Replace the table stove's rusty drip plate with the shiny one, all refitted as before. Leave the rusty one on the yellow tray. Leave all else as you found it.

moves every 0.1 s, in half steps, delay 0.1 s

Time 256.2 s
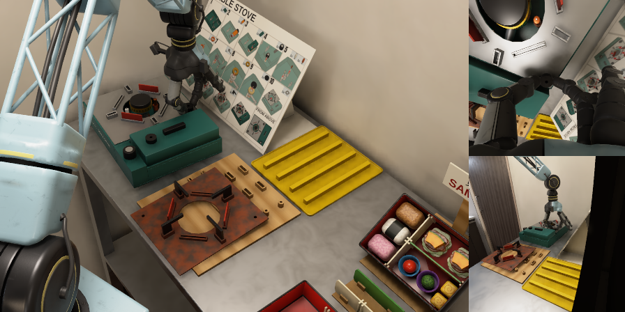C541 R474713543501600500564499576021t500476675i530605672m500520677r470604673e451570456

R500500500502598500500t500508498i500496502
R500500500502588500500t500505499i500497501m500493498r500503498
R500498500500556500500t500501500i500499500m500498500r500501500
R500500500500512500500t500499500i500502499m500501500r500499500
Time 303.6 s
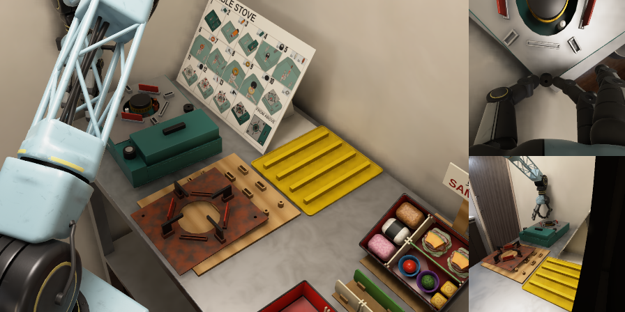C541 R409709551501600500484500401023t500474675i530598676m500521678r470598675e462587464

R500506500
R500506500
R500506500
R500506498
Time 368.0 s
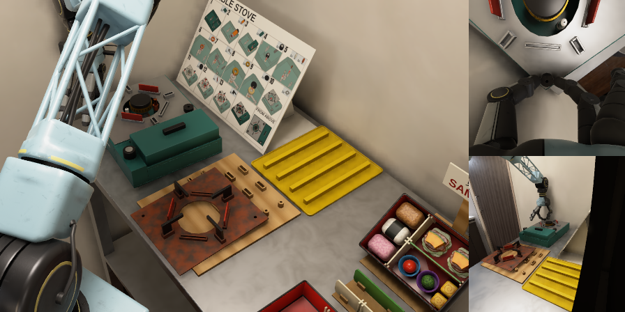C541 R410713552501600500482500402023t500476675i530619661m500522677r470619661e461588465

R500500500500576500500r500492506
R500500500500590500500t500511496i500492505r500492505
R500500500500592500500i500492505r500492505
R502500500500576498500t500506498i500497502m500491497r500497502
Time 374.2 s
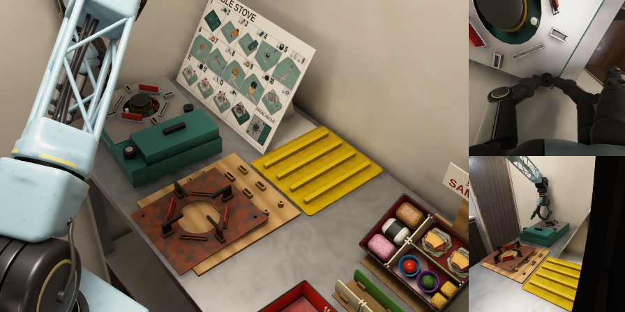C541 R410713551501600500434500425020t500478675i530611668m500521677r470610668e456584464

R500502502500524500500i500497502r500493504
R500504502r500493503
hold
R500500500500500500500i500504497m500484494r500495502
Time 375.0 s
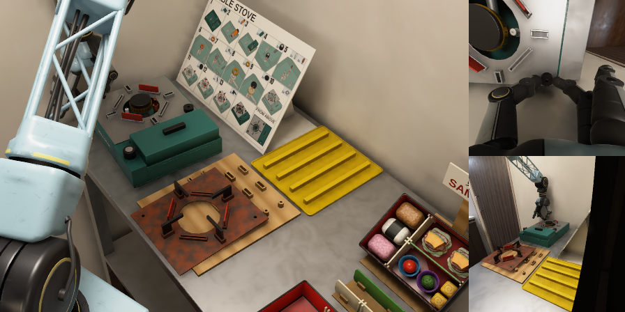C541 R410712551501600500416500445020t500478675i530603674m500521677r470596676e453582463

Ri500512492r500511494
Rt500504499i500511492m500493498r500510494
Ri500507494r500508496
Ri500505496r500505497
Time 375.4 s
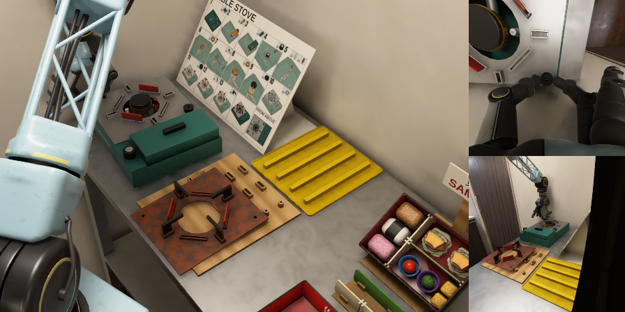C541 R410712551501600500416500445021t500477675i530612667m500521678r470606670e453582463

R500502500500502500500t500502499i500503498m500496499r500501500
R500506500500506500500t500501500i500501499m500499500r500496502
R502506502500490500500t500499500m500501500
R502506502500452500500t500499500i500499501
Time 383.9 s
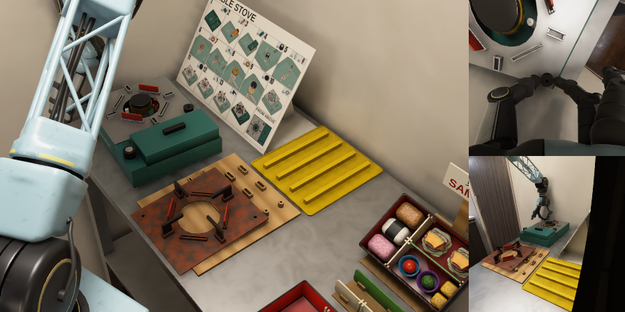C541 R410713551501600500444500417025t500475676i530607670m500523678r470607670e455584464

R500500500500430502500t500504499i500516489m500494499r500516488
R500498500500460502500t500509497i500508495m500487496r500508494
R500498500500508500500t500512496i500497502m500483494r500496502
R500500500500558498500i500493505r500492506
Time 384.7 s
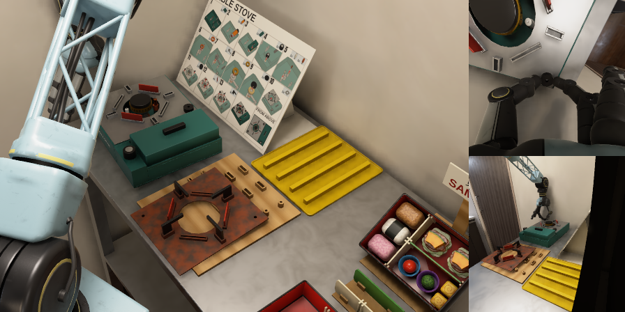C541 R410713551501600499423500436022t500477675i530606671m500522677r470606671e453583464

R498500502500532500500t500499500i500506496m500499500r500505497
R500502502500482500500
R500502500500436500500t500499500m500499499
R500502498500412502500t500499500m500500499
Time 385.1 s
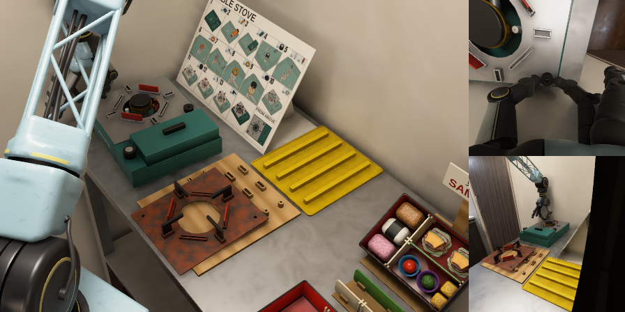C541 R410713552501600500423501436024t500476675i530611668m500523678r470610668e452582464

R500502500500408502500t500499500m500501499
R500500500500414500500t500501500i500513490m500499500r500514489
R500498500502442500500t500505499i500509493m500492499r500510493
Rt500510497i500499500m500485496r500501500
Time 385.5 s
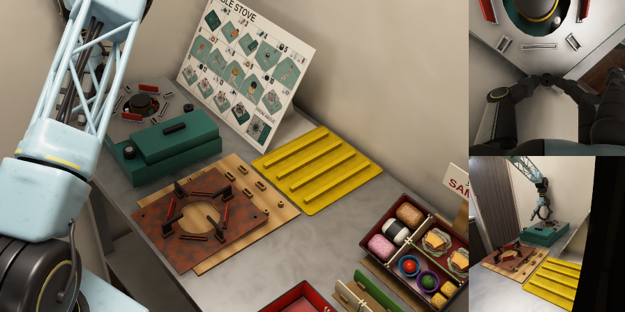C541 R410713552501600500480500402024t500476675i530620661m500523677r470620661e459587464

R502500498500528500500t500511496i500492506m500483494r500492506e498498500
R500500500500570500500t500509497i500492506m500486495r500492506
R500500500500588500500t500510497i500492505m500485495r500492505
R500500500500592500500i500492505r500492505
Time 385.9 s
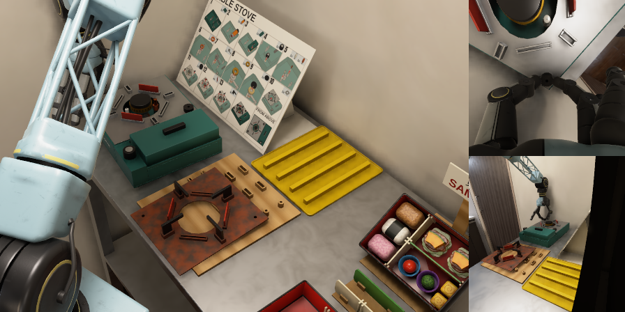C541 R410713551501600500443500418020t500477675i530611668m500521677r470612667e456585464

R500500500500580500500t500510497i500492505m500485495r500492505
R502502500500546500500i500492505r500492505
Ri500492505r500492505
Rt500507498i500494503m500490497r500494503
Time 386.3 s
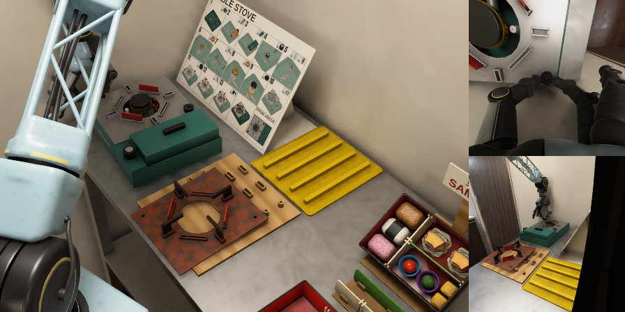C541 R409712552500600500417500445020t500477675i530602673m500520677r470603673e452582463

Rt500503500i500499500m500496499r500499500
R500500500500500500500i500506496r500506496
Rt500503499i500510494r500509495
Ri500509495r500509495
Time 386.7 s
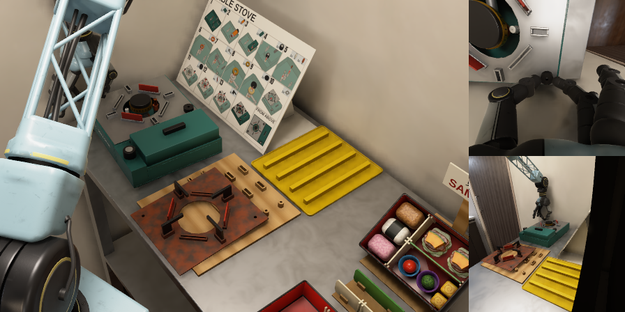C541 R409712552500600500416500445021t500477676i530602673m500521677r470602673e452582463

Rt500505499i500507496m500494499r500506496
R500500500500500500500r500504497
Ri500503498r500503498
hold
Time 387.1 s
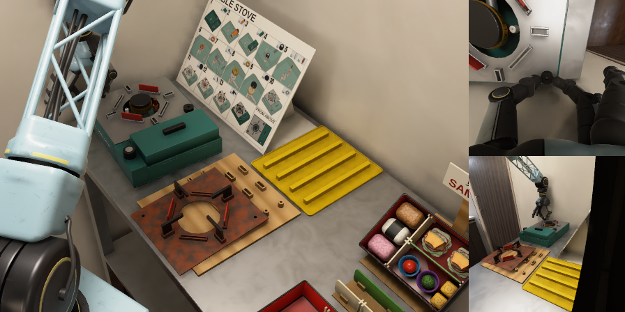C541 R409712552500600500416500445020t500477676i530610668m500521678r470610668e452582463

hold
R502504498500504500500t500504498m500495498
R505506497498502500500t500501499m500498499
R503506496498470500500t500499500i500499500m500500501
R503506496500430500500m500501500
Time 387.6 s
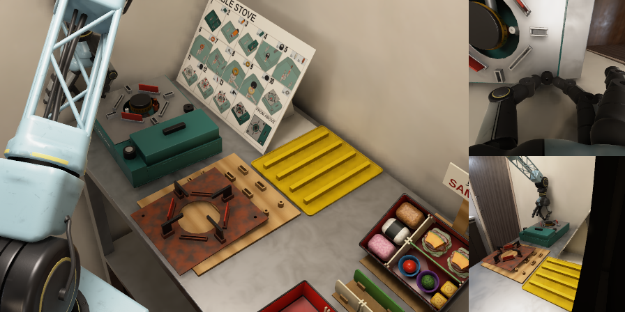C541 R409712552500600500416500446021t500477676i530611667m500521677r470612667e452582463

R503504496500412500500t500499500
R500502498500408500500t500499500i500501500m500500499
R500502500500418500500t500503499i500514490m500496499r500512490
R500500500500448500500t500508498i500508494m500489497r500507495
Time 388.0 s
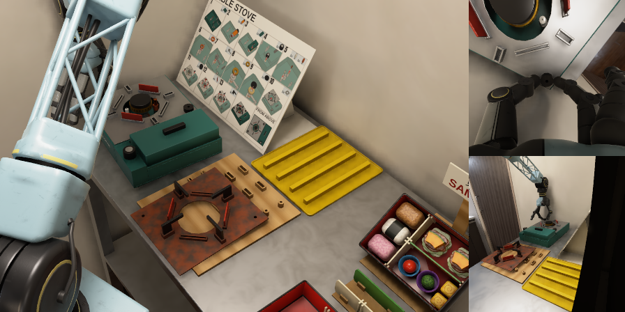C541 R410713551501600500460500408024t500475676i530611667m500523678r470612667e458586464

R500500500500488500500t500512496i500498502m500483494r500498502
R500500500500538500500t500512496i500492506m500482494r500492506
R500500500500576500500i500492506
R500500500500590500500i500492505r500492505
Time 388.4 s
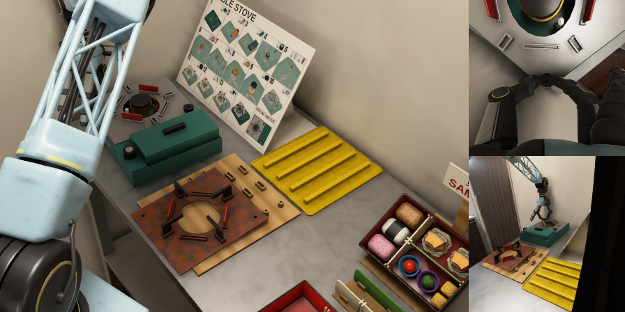C541 R410713552501600500463500407021t500477675i530613666m500521677r470613666e457586464

R500498500500592500500i500492505r500492505
R500500500500576500500t500506498i500497502m500491497r500497502
R500500500500546500500t500501500i500504498m500498500r500504498
R498500502500504500500t500499500m500499500
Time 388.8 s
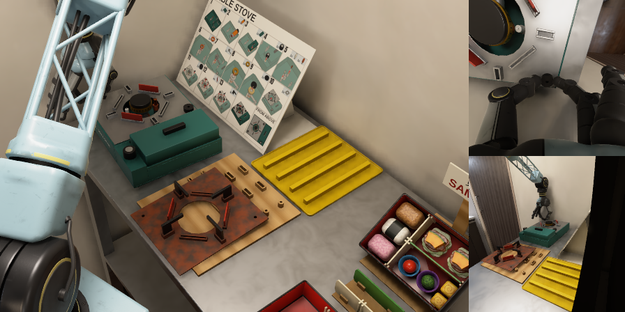C541 R410713551500600500417500445022t500477675i530607670m500522678r470606670e452582463

R498502502500454500500i500504497m500499499
R500502500500420500500t500499500i500501499m500500499r500501499
R502502500500408500500
R500500500500408502500i500506495m500501500r500507494
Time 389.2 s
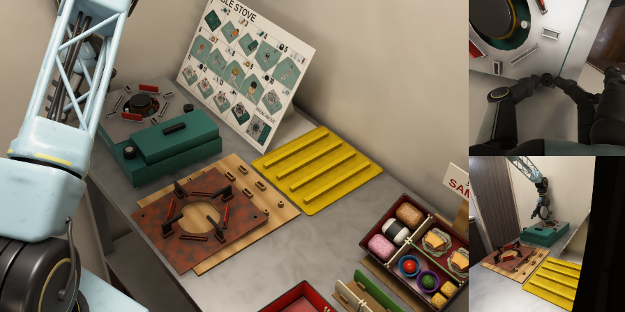C541 R410713552501600500436500423025t500475676i530611667m500523678r470611668e455584464

R500500500500430502500i500513490m500499500r500513490
R500498500500462500500t500505499i500509493m500492498r500509493
R500500498500508500500t500509497i500497502m500485495r500497502
R500500500500556500500t500511496i500492506m500482494r500492506e486490498
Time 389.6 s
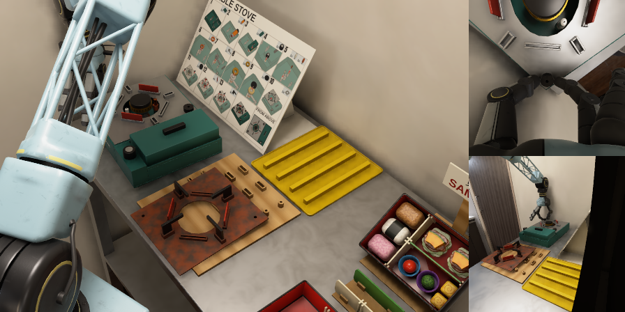C541 R410713552501600499482500402025t500475676i530622660m500523678r470622660e460587465

R500500500500584500500t500511496i500492506m500484494r500492506
R500500500500592498500t500511496i500492505m500484494r500492505
R500498500500590498500t500510497i500492505r500492505
R500500500500560500500i500492505r500492505
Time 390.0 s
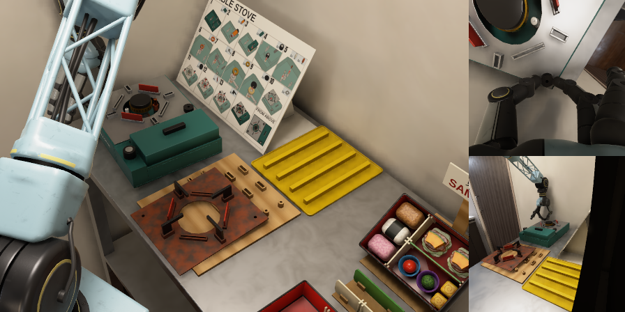C541 R410713552501600500435500424021t500477675i530612667m500521677r470612666e455584464

R500502500500524500500i500492505r500492505
Ri500492505r500492505
R503502496i500491504r500491504
R500500500500500500500
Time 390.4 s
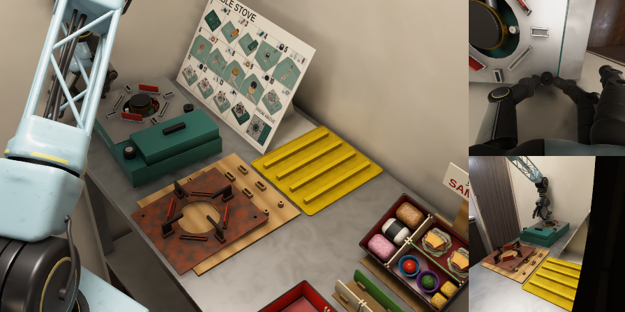C541 R409713552501600500416501445021t500477675i530601673m500521677r470601673e452582464

Ri500495502m500485495r500495502
hold
hold
R500500500
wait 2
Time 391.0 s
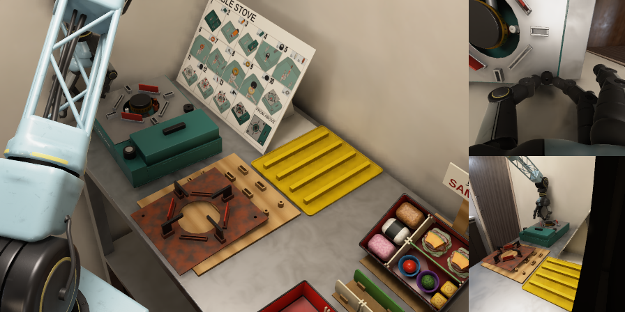C541 R409712552501600500416500445020t500477675i530595676m500520677r470595676e451582464

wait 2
R503502496500506500500t500506498m500492497
R505502497500504500500t500501500m500499500
R505502497500468500500t500499500m500501500
R503504496500430500500
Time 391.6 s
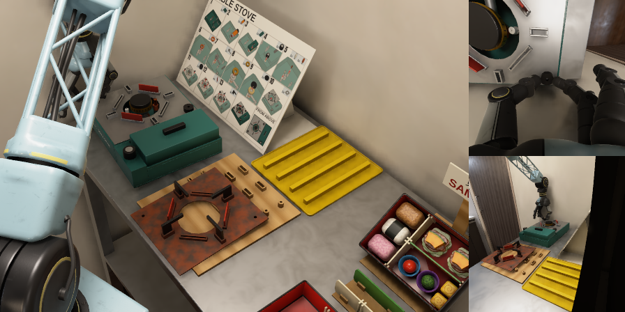C541 R409712552501600500417501444022t500476675i530595676m500522677r470595676e451582463

R503504496500412500500t500499500
R500502500500408500500t500499500m500500499
R500500500500418500500t500502500i500529481m500498500r500529482
R500498500500448500500t500507498i500524486m500491498r500524486
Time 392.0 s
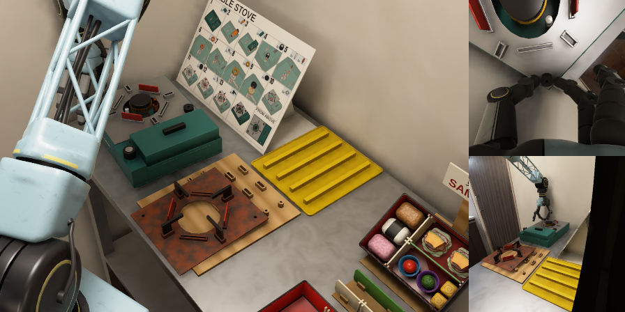C541 R410713552501600500468500405025t500475676i530596676m500523677r470596675e458586464

R500500500500488500500t500511496i500511494m500484495r500510494
R500500500500538500500t500511496i500492505m500483494r500495504
R500500500500576500500t500511496i500492506r500492506
R500500500500590500500t500510497i500492505r500492505
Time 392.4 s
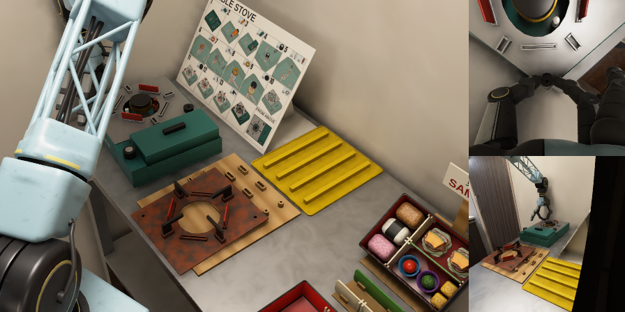C541 R410713552501600500463500407021t500477675i530611668m500521677r470613667e459586464

R500500500500592500500i500492505r500496503
R502500500500578500500t500505498i500496502m500491497r500501500
R502502500500546500500t500501500i500503498m500499500r500504498
R502504498498502500500t500500499i500506496m500501500
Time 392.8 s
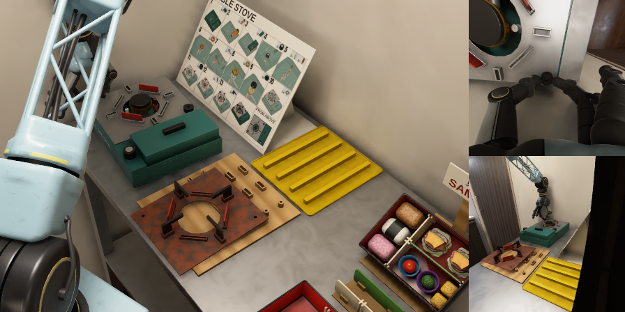C541 R409712552500600500415500447021t500477675i530605671m500522677r470609669e451582463

R503504496498452500500t500499500i500505497
R501504496500420500500t500499500m500501500
R502502498500408500500t500499500
R500500500500408500500t500497501i500507495m500502501r500504497
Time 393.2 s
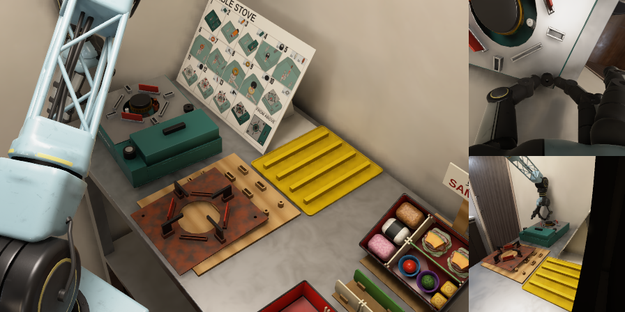C541 R410713551501600500443500418024t500476675i530610668m500523677r470611668e454584464

R500500500500430502500t500502500i500513490m500495499r500512490
R500500500500462502500t500507498i500505496m500488496r500507494
R502500498500508500500t500511496i500493505m500483494r500499501
R500500500500556498500t500510497i500492506r500492506
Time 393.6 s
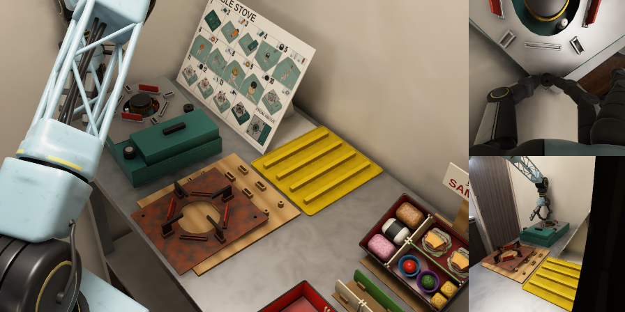C541 R410713552500600499481499402023t500476675i530618662m500522677r470619662e460587465

R500500500500584498500t500510497i500492505e474484497
R500498500500592500500i500492505r500492505
R502500500500588500500i500492505r500492505
R500502500500560500500i500492505m500485495r500492505
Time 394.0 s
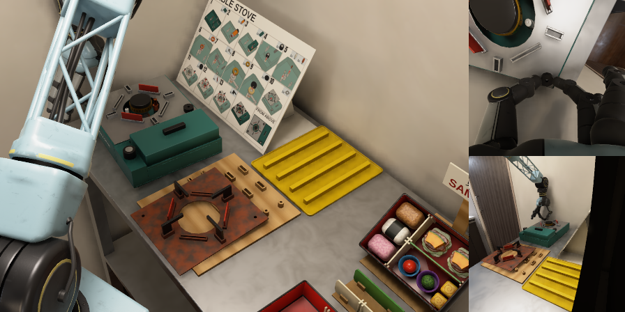C541 R410713551501600499428500430020t500478675i530607670m500521677r470609669e455584464

R498502502500524500500i500492504r500492505
Ri500492504m500485495r500494503
Rt500505499i500496502m500491498r500498501
R500500500500500500500t500502500i500504498m500495499r500502499
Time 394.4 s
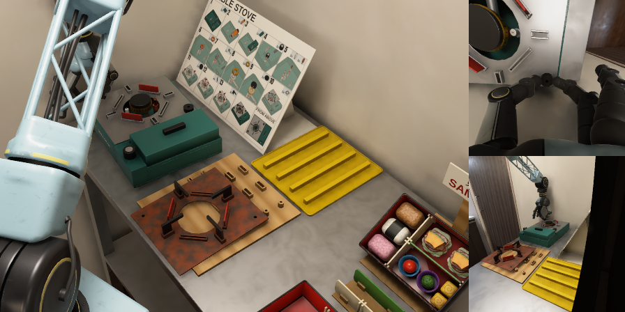C541 R410712551501600499416500445020t500478675i530597675m500521677r470600674e452582463

Ri500510495r500506496
Ri500511494r500507495
Ri500509495r500507495
R500500500500500500500t500504499r500506496
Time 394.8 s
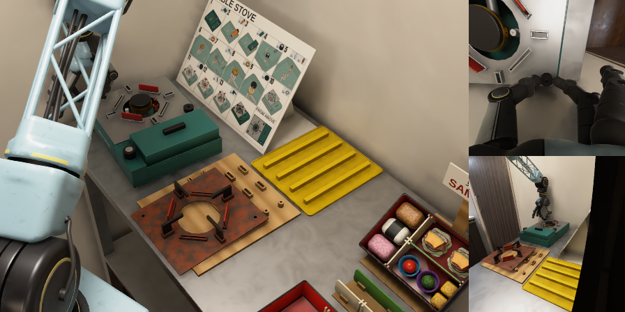C541 R410712551501600499416500445021t500477675i530606670m500521677r470606670e452582463

Ri500504498
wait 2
Ri500502498r500501499
R500502500500502500500t500502499i500501499m500497499r500501500
R500504502500506500500t500501500i500501500m500499500r500500501
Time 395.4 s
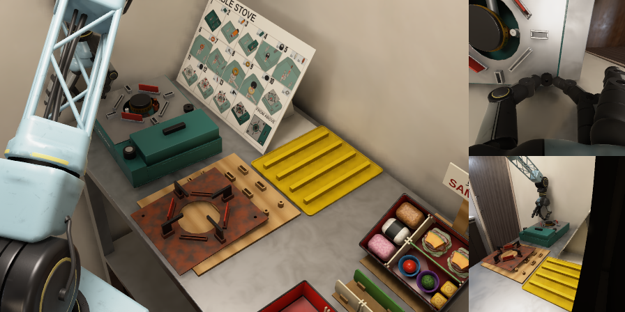C541 R410712551501600499416500445021t500477675i530612667m500521677r470611667e452582463

R500506502500490500500t500499500i500499501m500501500r500499501
R500506502502452500500i500499501
R500504500502422500500t500498500m500501500r500499500
R500502500500410500500m500501500
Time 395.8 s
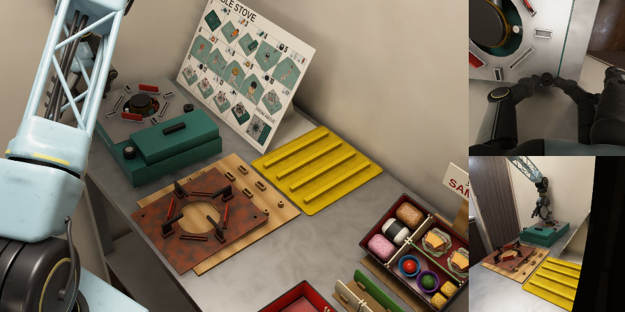C541 R410713552501600500424501435024t500476675i530612667m500523677r470610668e453583464

R500500500500408502500t500499500i500504497r500507495
R500500500500428502500i500513490m500498501r500515489
R500498500500462500500t500502499i500511491m500496499r500512491
R500500500500510500500t500507498i500502498m500489497r500501499
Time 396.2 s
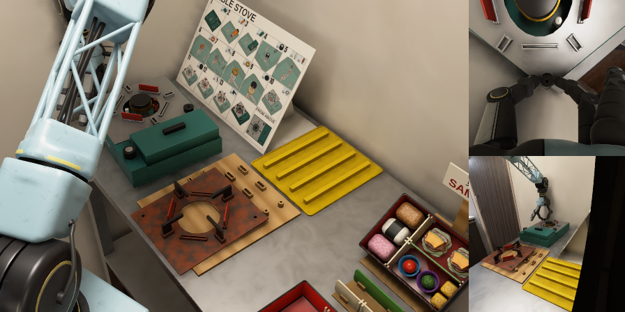C541 R410713552500600500478500402026t500475675i530616664m500524678r470617663e460587464

R500500500500556500500t500511497i500493506m500483494r500493506
R500500500500584500500r500492506
R500500500500592498500t500510497i500492506m500484494r500492506
R500500500500590498500t500508497i500494504m500486495r500494504
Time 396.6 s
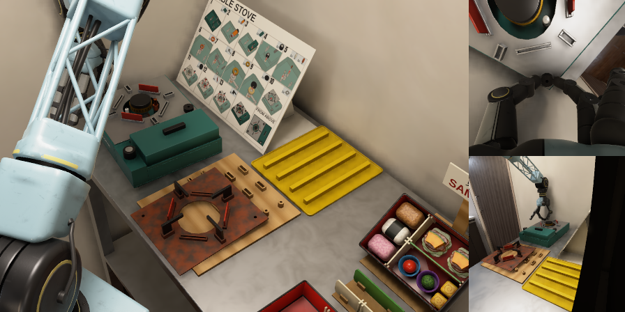C541 R410713552500600500448500414020t500478675i530617664m500521677r470617664e457585464

R502500500500564500500t500504499i500500499m500494498r500501500
R502502498500532500500t500500499i500506496m500499500r500505497
R503502496498482500500t500499500i500505497m500501500
R501502496498436500500
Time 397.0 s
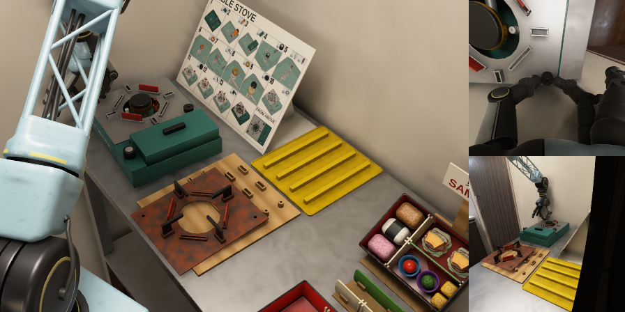C541 R410713552501600500415501447022t500477675i530614666m500522677r470615665e451582463

R502502498500412500500t500499500i500501500m500501500
R502500498500408502500t500499500m500501500
R500500498500414502500t500500501i500508493r500509492
R500500500500442500500m500498500
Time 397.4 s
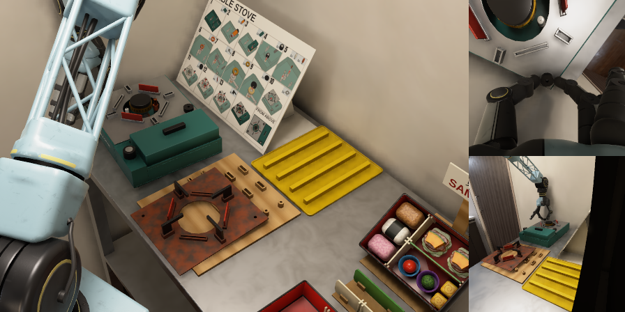C541 R410713551501600499464500407026t500475675i530617664m500524678r470616665e459587464

Rt500505499i500502498m500491498r500506495
R498500500500528500500t500509497i500494505m500485495r500499501
R500500500500570500500t500511496i500492506m500484494r500494505e482488498
R500500500500590500500t500511496i500492506m500483494r500491507
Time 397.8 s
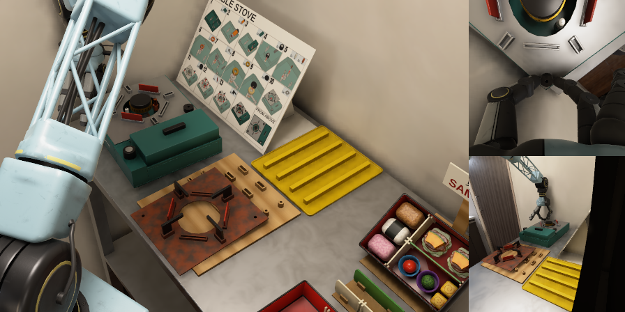C541 R410713551501600499466500406022t500476675i530619662m500521677r470620661e458586464

R500500500500592500500i500492506m500484495r500491507
R500500500500580500500i500492505r500493505
R500500500500546500500i500492505
Ri500492505r500497502
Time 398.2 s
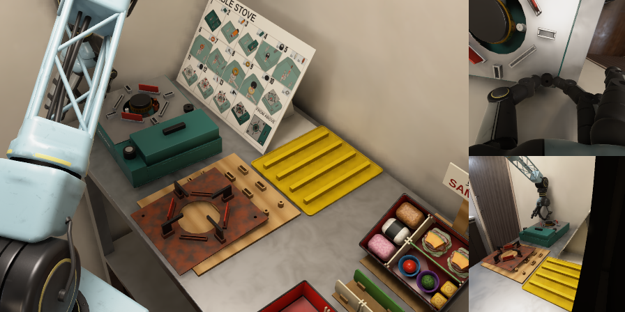C541 R410713551501600499420500440021t500477675i530610668m500521677r470611668e453583464

Ri500492505m500484494r500498501
Ri500492504r500498501
R500500500500500500500r500497501
Ri500496502r500496502
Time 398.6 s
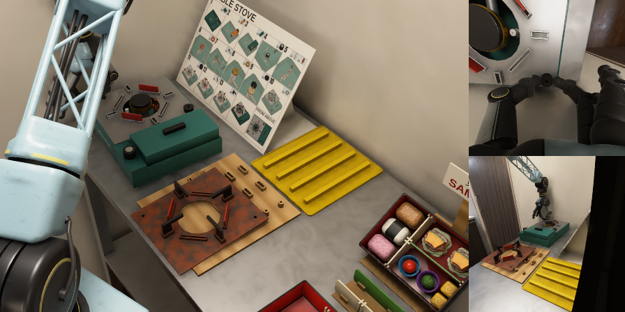C541 R410712551500600499416500445021t500477675i530599674m500521677r470607671e452582463

Ri500496502r500495503
Rr500494503
R500500500500500500500
hold
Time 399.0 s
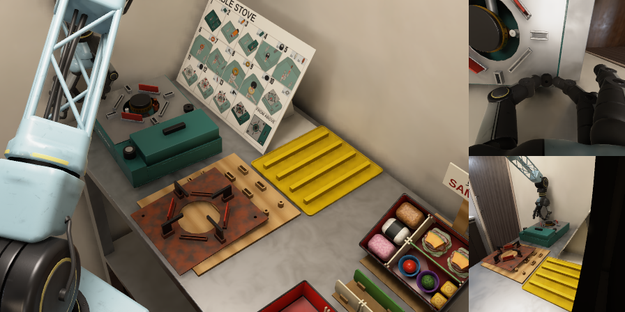C541 R410712551501600499416500445020t500477675i530595676m500521677r470602673e452582463

Rm500484494r500496501
hold
Rt500508498m500486495r500497501
Rt500503499m500494498r500501500
Rt500499500m500501500r500503499
hold
Rt500499500
Rt500499500m500501500
Rt500498500m500502500
Rt500496500m500503500
hold
